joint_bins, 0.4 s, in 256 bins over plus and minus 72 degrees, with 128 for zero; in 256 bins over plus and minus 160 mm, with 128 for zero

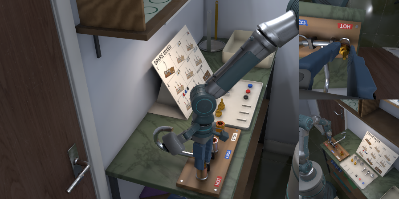R joints -58 22 113 6 42 35, 274 430 89, -4 7 -100, -32 94 8, 24. Torso joints 142. Base. Camera -363 1015 924, 70 -45 -55, -58 -81 -8

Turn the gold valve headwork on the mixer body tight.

127 128 128 119 126 222 0 128 128 128 128
